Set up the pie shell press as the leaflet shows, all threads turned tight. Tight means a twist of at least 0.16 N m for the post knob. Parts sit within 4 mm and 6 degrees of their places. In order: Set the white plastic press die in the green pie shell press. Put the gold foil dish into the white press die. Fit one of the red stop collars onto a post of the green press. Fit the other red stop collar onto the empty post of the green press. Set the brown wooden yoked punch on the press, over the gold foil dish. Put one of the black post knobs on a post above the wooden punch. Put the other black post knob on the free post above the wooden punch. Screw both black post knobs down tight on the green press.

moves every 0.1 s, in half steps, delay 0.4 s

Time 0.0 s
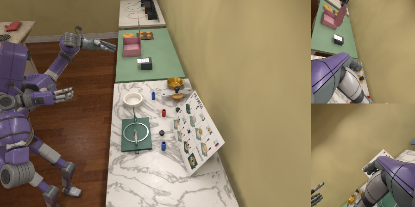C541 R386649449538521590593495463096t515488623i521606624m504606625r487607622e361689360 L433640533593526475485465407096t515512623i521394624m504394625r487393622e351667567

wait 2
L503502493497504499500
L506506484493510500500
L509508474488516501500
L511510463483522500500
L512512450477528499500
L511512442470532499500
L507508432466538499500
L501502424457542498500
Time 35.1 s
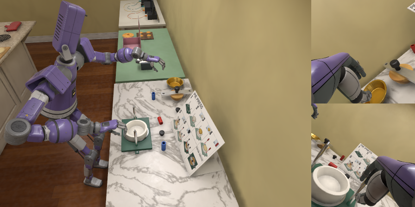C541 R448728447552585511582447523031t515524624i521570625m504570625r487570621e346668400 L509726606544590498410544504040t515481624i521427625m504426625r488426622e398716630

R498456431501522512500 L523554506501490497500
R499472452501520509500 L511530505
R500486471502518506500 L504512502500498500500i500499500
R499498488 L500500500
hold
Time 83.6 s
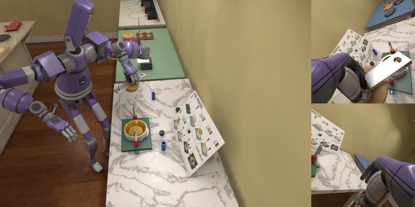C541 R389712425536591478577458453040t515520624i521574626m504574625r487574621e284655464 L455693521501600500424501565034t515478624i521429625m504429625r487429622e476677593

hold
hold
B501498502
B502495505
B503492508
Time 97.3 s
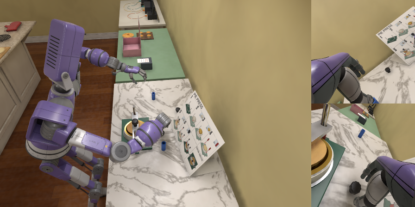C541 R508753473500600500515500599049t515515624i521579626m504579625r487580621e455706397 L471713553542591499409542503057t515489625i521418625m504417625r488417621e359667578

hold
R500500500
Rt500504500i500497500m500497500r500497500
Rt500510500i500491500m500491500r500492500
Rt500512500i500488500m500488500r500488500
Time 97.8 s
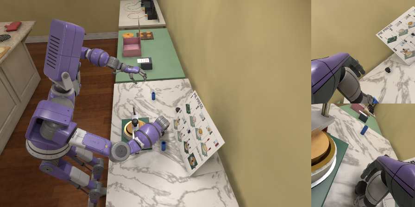C541 R507760475500600500516500599049t515515624i521579626m504579625r487580621e454709399 L471713553542591499409542503057t515489625i521418625m504417625r488417621e359667578

Rt500504500i500497500m501499500r500494500
Ri500498500m500499500r500499500
Rt500503499i500496499m500498499r500496500
Rt501509498i500492498m500495499r500497500
Rt501514497i499490498m500495499r500494500
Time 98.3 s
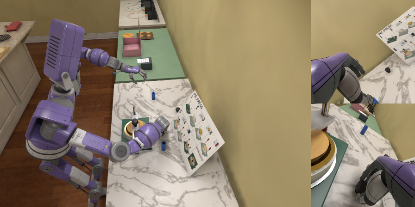C541 R507760475500600500516500599031t515524625i521570626m504570626r487569622e454709399 L471713553542591499409542503057t515489625i521418625m504417625r488417621e359667578

hold
Rt501513497m500496499r500497500
Rt501513497i500491498m501495499r500498500
hold
hold
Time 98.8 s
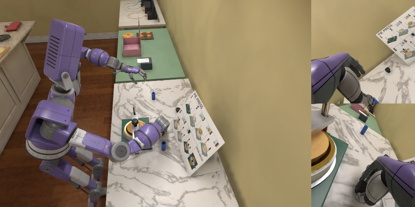C541 R507760475500600500516500599028t515525624i521568626m504569625r487565622e454709399 L471713553542591499409542503057t515489625i521418625m504417625r488417621e359667578

R499482498
R498464497
R493446490502504499500e506480469
R486436483506508498500
R473422472513516498500
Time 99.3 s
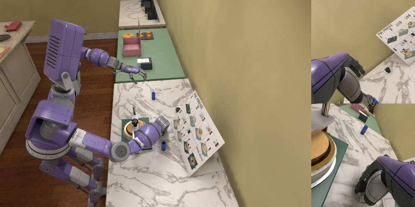C541 R507759475500600500516500599028t515525624i521568626m504569625r487563622e454709399 L471713553542591499409542503057t515489625i521418625m504417625r488417621e359667578

R462414463519520496500
R453414457523522494500
R444416454521524495500
R435420452515526497500
R432428454506526498500
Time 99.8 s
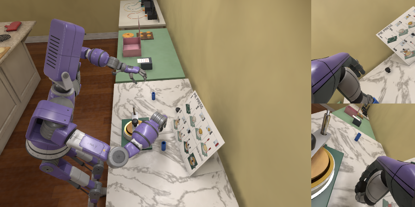C541 R503741470503600508525492596028t515525624i521568626m504569625r487563622e452706385 L471713553542591499409542503057t515489625i521418625m504417625r488417621e359667578

R427434453495526503500
R422442454487526509500
R425454455482524512500
R433470459480520514500
R443486466482516512500
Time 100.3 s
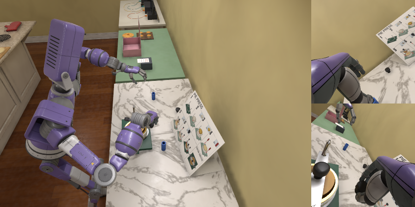C541 R487722457509598516546482587028t515525624i521568626m504569625r487563622e444703364 L471713553542591499409542503057t515489625i521418625m504417625r488417621e359667578

R455496477487514509500
R475502488
R492500496498502504500
Rt502513497m500495498
hold
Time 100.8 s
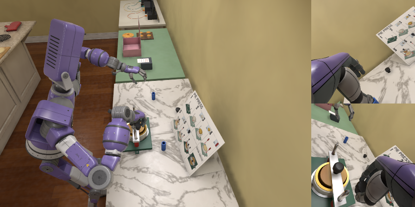C541 R470715447502600501561498579028t515525624i521568626m504569625r487563622e443697359 L471713553542591499409542503057t515489625i521418625m504417625r488417621e359667578

hold
R498502504
R497506507e504496502
R497508509
R496506508
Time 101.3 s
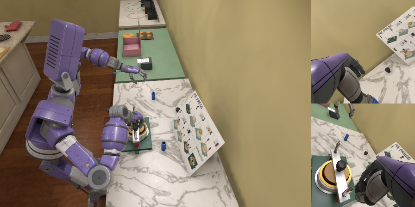C541 R469715447500600500562500578028t515525624i521568626m504568625r487563622e443697359 L471713553542591499409542503057t515489625i521418625m504417625r488417621e359667578

R496506508
R497506509
R497506509
R496506508
R497508507
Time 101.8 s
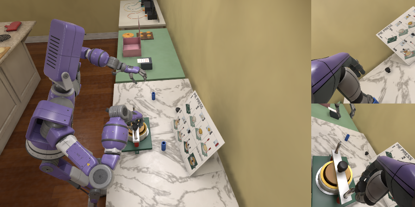C541 R469716448500600500562500578028t516525624i521568626m504568625r487563622e444697360 L471713553542591499409542503057t515489625i521418625m504417625r488417621e359667578

R498510504
R501510502
R500508500
R500508500499500498500
R500508500
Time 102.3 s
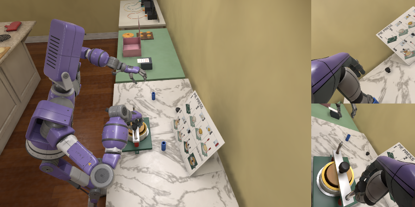C541 R468718450500600500562500578028t516525624i521568626m504568625r487563622e444698362 L471713553542591499409542503057t515489625i521418625m504417625r488417621e359667578

R500510500
R500508500
R500506500
hold
hold
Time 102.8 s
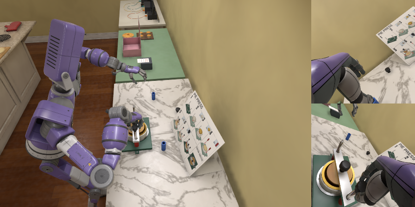C541 R468720450501600500562500578028t516525624i521568626m504568625r487563622e444700362 L471713553542591499409542503057t515489625i521418625m504417625r488417621e359667578

Rt500507499i500496499m500498500
Rt501500500i500500501m500500501
Rt500499500i500501500m500501500r500501500
Rt500499500i500502500m500502500r500502500
Rt500498499i500502499m500502499r500503500
Rt500497500i500503500m500503500r500504500
Rt500494500i500506500m500505500r500510500
Rt500496500r500511500
Rt500498500m500503500r500508500
hold
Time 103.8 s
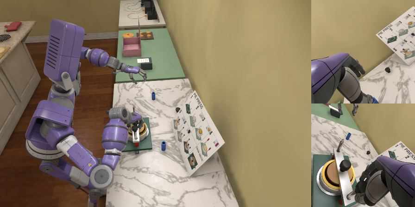C541 R468721450500600500562500578033t515522624i522570626m504571625r487565622e443700362 L471713553542591499409542503057t515489625i521418625m504417625r488417621e359667578

R500488500i499500500 L509504499r500503500
R500470500 L526510492t501492500i500505500m500502500
R501460494 L547520484500498500500t500499500i500502500r500502500
R507464485500502500500 L566530479500494500500t500494500i500504500m500503500r500501500
R512468468502504499500 L582538475500494500500t500501500i500501500
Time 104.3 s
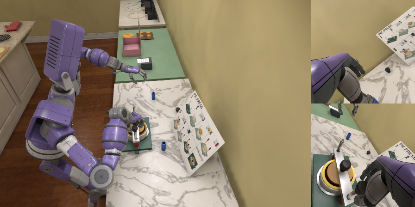C541 R468721450500600500562500578043t515518624i522576626m504575625r487576622e444700362 L471713553542591499409542503057t515489625i521418625m504417625r488417621e359668578

R517468447507506495500 L592544471500494500500
R522466426512510492500 L597546467501494504500t500502500i500499500
R524466411514514488500 L595546466501494509500
R524468401517518483500 L595546466500494514500e619518469
R525470395520520479500 L598548466500494522500
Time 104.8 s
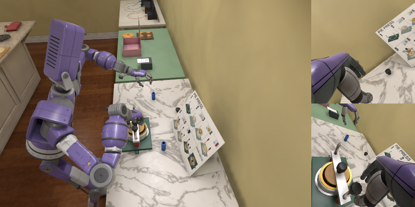C541 R469713447501600500563499577043t515518624i521576626m504576625r487576622e444696360 L484719549542591500409542500048t515484625i521422625m504420625r488420621e374671580

R524474394520522479500 L599548468501494526500
R524480394517524479500 L598554466500494532500
R524482394515526480500 L594554467498494533500
R523484396512526482500e388374482 L586552470498494533500
R524488394508530487500e411400498 L571550473499496527500
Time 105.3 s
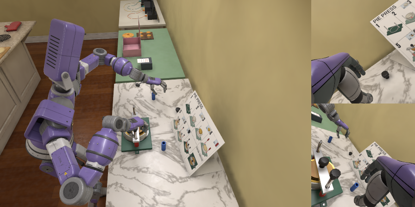C541 R476704423516598514572479566043t515518624i521576626m504576625r487576622e415682334 L511732541530595501405530495050t515486625i521421625m504420625r488420621e411678572

R525492395506532491500 L550544480499496520500
R524498398503532493500 L529532490
R524504408501532497500 L513514498499498503500
R520510423499528498500
R515516444501522497500
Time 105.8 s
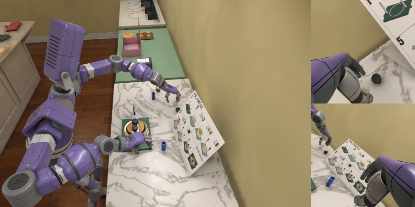C541 R483700399533593519580462547043t515518624i521576626m504576625r487576622e392658329 L530744534505600501401505491050t515486625i521421625m504420625r488420621e434680554

R509516464501514497500
hold
hold
hold
hold
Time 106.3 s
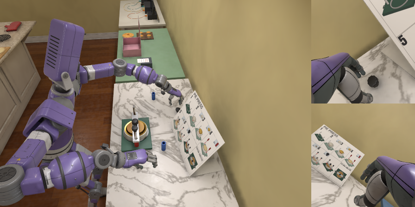C541 R489702377540591511588459525043t515518624i521576626m504576625r487576622e385653330 L534748532500600500401500489050t515486625i521421625m504420625r488420621e439682548

hold
L512514492
L523528484
L526538482
L521538488
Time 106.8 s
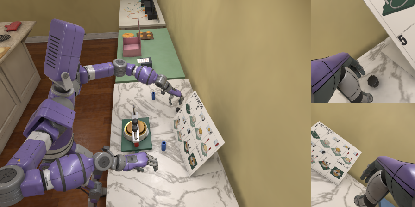C541 R490703375541591510588458522043t515518624i521576626m504576625r487576622e384654329 L534748532500600500401500489050t515486625i521421625m504420625r488420621e439682548

L510538493
L503534498
L500522500
hold
L501500502
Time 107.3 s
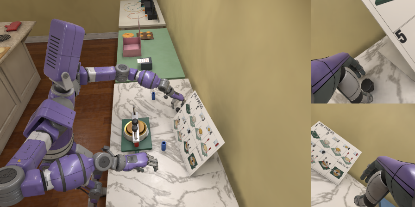C541 R490703375540591510588458522043t515518624i521576626m504576625r487576622e384654329 L539757529500600500401500489050t515486625i521421625m504420625r488420621e443688538

Lt500497500i500503500m500503500r500503500
L500500500t500492500i500508500m500508500r500508500
Lt500488500i500512500m500512500r500512500
Lt500498500i500501500m500501500r500506500
Lt500493498i500504499m500502499r500505500
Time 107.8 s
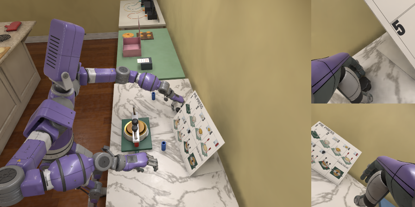C541 R490703375540591510588458522043t515518624i521576626m504576625r487576622e384654329 L539760529500600500401500489050t515486625i521421625m504420625r488420621e443690537

Lt500501500i500504500m500504500
Lt500496500i500504500m500503500
Lt501491499i500505499m500502500r500503500
Lt501484496i500506498m500501499
Lt501486496m500503499
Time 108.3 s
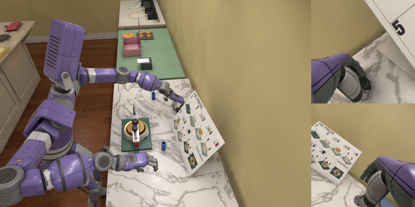C541 R490703375540591510588458522043t515518624i521576626m504576625r487576622e384654329 L539760529500600500401500489032t515476624i521429625m504428625r488431622e443690537

Lt501486496i500509498m500506498r500503500
Lt501488497i499510498
hold
L500498500
L500482500e502484506
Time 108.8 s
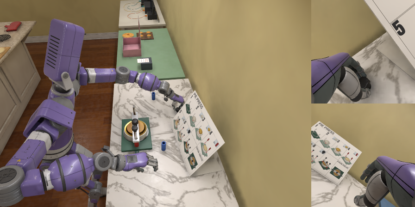C541 R490703375540591510588458522043t515518624i521576626m504576625r487576622e384654329 L539760529500600500401500489028t515473624i521431625m504429625r488435622e443690537

L498466501e499474516
L487458499501496497500e487468538
L469462497503492493500
L450456498503488483500
L433450498504486478500
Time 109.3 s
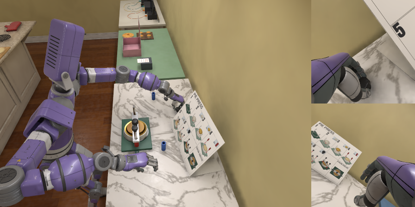C541 R490703375541591510588458522043t515518624i521576626m504576625r487576622e384654329 L539756529500600500401500489028t515474624i521431625m504430625r488437622e443687538

L418448494503482473500
L408440490504480471500
L404440488505478472500
L402442488506478474500e447492544
L396446487506476481500e458490531
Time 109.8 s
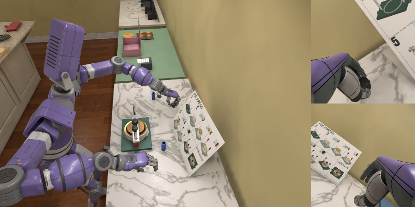C541 R490703375540591510588458522043t515518624i521576626m504576625r487576622e384654330 L526745529515599505404516479028t515474624i521431625m504430625r488437622e431680557

L396450487505474489500e470488523
L400454486500472500500e485490510
L402462488497470509500e496488505
L413470487493470517500
L427482489490472521500
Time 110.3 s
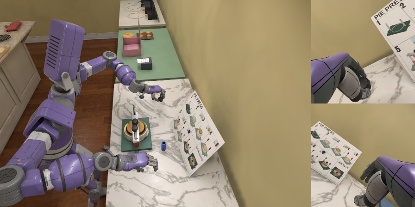C541 R490702375541591510588458522043t515518624i521576626m504576625r487576622e384654329 L501730526533593515415537461028t515474624i521431625m504430625r488437622e417678568

L453492491491478518500
L473502492494482512500
L487506495497488507500
hold
hold
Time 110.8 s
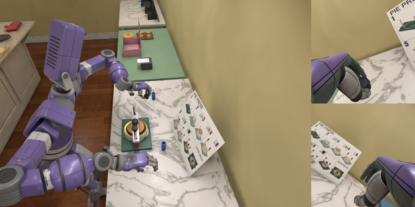C541 R490703375540591510588458522043t515518624i521576626m504576625r487576622e384654330 L481723524521596515424526441028t515474624i521431625m504430625r488437622e417676569

L500500500499500503500
hold
hold
hold
B494503500
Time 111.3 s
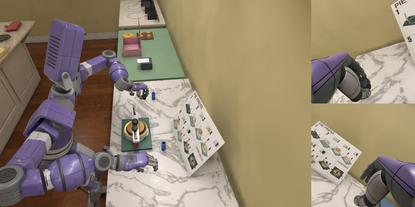C541 R490703375540591510588458522043t515518624i521576626m504576625r487576622e384654330 L478723523517598515427522435028t515474624i521431625m504430625r488437622e419677567

B481510500
B466518501
L491498504t500487497i500509498m500505499 B455523501
B452524501
B457522501
B469516501
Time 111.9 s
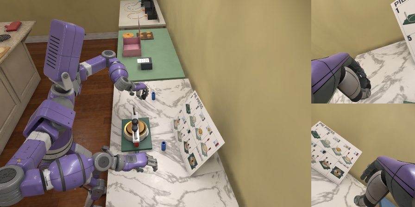C541 R486704377540591510588459522043t515518624i521576626m504576625r487576622e378654332 L475724524515598515427521435028t515474624i521431625m504430625r488437622e412677570

B484508501
hold
hold
hold
hold
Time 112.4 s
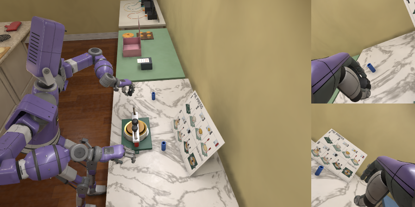C541 R463702386541591510588458522043t515518624i521576626m504576625r487576622e358654340 L451723533516598514427522435028t515474624i521432625m504430625r488437622e392677578

hold
hold
hold
R503502515500492500500t500499500i500501500m500502500r500501500 L506492484503500498500
R503502532499482503500t500497500i500504500m500504500r500503500 L512480468504500495500
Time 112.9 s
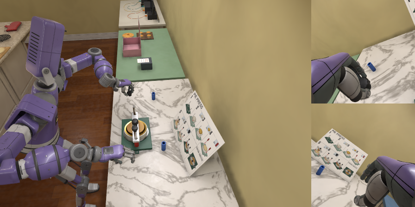C541 R464703386540591510588458522043t515518624i521576626m504576625r487576622e359654340 L452724533516598515427521435028t515474624i521432625m504430625r488437622e393677577

R505504545499472503500r500503500 L520472448501500497500
R506506554500466500500 L523470435497500502500e559478452
R508508560502462499500 L525470427491500511500e560456446
R507508563500460500500t500499500 L524470423485500520500e555442445
R507508563500458500500 L520476423481500522500e544442450
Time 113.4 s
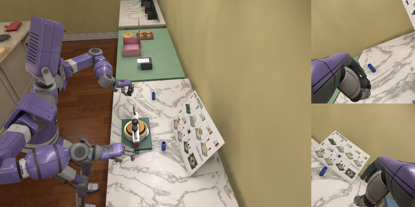C541 R464703389539591512587459528045t515517624i521577626m504577625r487577622e361654340 L453722530517597516427524436028t515474624i521432625m504430625r488437622e396677575

R507512563500458500500 L513486430482500520500e534450455
R507512563500458500500 L507496444487500514500e525460463
R507510563498460501500 L503504459491500508500e518480470
R509510562497460502500 L501506477
R509508562495460503500
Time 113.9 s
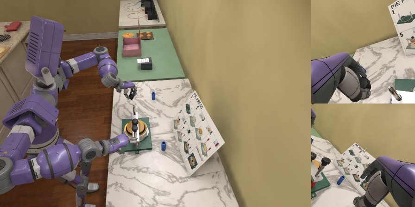C541 R465705406531591525572460557050t515515624i521579626m504579625r487579622e373664339 L459715510505600505426507434028t515474624i521432625m504430625r488437622e411664560

R508512560493460505500
R506510559491462504500
R507510556489462505500
R507510556486462505500
R507510553485464506500 Lt502487497m501506498
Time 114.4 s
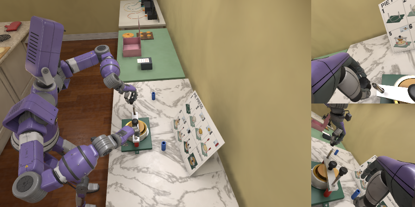C541 R466708420521592532550462577050t515514624i521580626m504580625r487579622e386686344 L460715502500600500425500433028t515474624i521432625m504430625r488437622e414662556

R506510551483464504500
R504510548482466502500
R503510547480466502500
R503510544478466500500
R504508541480466499500
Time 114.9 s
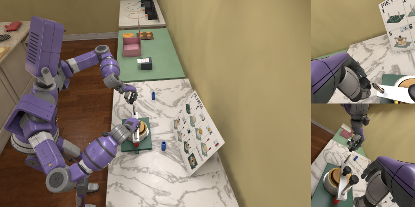C541 R467711436505597525520474595050t515514624i521580626m504580625r487579622e410697361 L460715503500600500425500433028t515474624i521432625m504430625r488437622e414662556

R502510535482468498500
R499510527482470498500e537480543
R500508517486474497500
R498506508492480498500
R499504503
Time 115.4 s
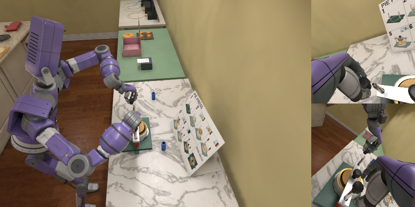C541 R468713447499600509489491599050t515514624i521580626m504580625r487579622e423695377 L460715503500600500425500433028t515474624i521432625m504431625r488437622e414662556

hold
hold
hold
R500502500t500501500i500499500m500499500 L502502499
R500506500 L504504499
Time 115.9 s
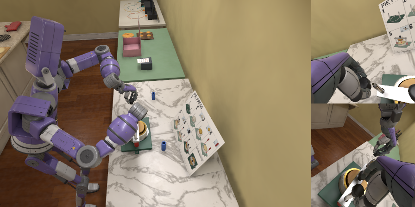C541 R468715450500600500473500596050t515514624i521580626m504580625r487579622e427692382 L460715503500600500425500433028t515474624i521432625m504431625r488437622e414662556

R500510500t500503500i500498500r500499500 L508506497
R500512500t500501500m500499500 L508506497
R500512500t500502500i500498500r500498500 L507506495
R500512500t500501500m500499500r500499500 L507506495
R500512500t500502500i500498500r500499500 L508506497
R500512500t500501500i500499500m500498500r500499500 L508508497
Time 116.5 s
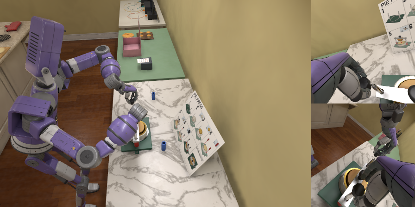C541 R468717450500600500473500596047t515516624i521578626m504579625r487579622e427693381 L461716502500600500425500433028t515474624i521432625m504431625r488437622e415663556

R500512500t500501500i500498500m500499500r500498500 L506508498
R500512500499500498500i500499500m500498500 L503508498
R500510500m500499500 L502508499
L502508499
L500508500
